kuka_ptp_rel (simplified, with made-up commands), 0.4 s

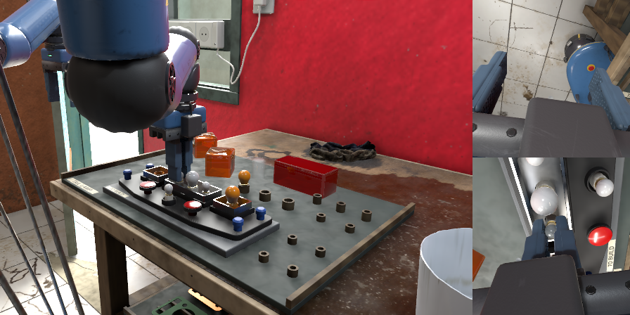R joints -37 1 99 0 -100 132, 371 0 65, 0 0 -100, -100 9 0, 12. L joints 35 8 104 0 -113 -35, 405 444 145, 0 0 -100, 0 -100 0, 94. Torso joints 709. Base. Camera -122 -510 320, 76 58 -30, 61 -79 3

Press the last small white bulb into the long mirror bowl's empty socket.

R: PTP_REL {A1 0.01, A2 -0.03, A3 0.13, A4 0.00, A5 -0.09, A6 -0.01}
R: GRIP(22.1)
L: PTP_REL {A1 0.00, A2 -0.04, A3 -0.03, A4 0.00, A5 0.07, A6 0.00}
